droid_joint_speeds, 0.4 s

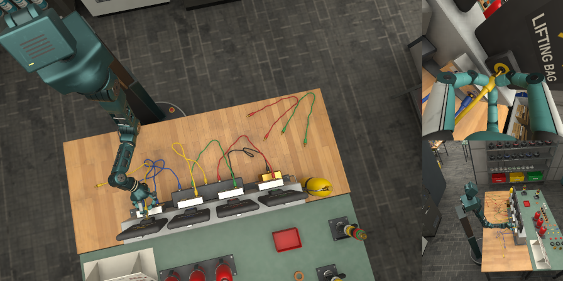R joints 43 8 104 43 -87 32, 517 -258 254, 78 -38 -50, -16 -89 43, 15, tips 0 -17 136, 12 7 135, -16 9 136. Torso joints 813. Base. Camera 571 113 1482, -11 9 -99, 62 78 0

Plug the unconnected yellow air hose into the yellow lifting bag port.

[-0.01, 0.06, -0.07, 0.01, 0.00, -0.02, 1.00, 0.000, 0.000, 0.000, 0.000, 0.000, 0.000, 0.000, 0.000, 0.002, 0.000, 0.000, 0.000, 0.000]
